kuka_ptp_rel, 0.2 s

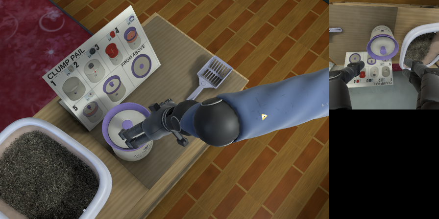R joints 135 47 -106 122 -73 8 73, 727 -191 343, 50 14 -85, -10 99 10, 104, tips 0 -64 177, 15 62 179, -15 62 178. Torso joints 532. Base. Camera 444 -28 1173, 30 -26 -92, -65 -76 0

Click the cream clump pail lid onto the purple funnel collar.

END
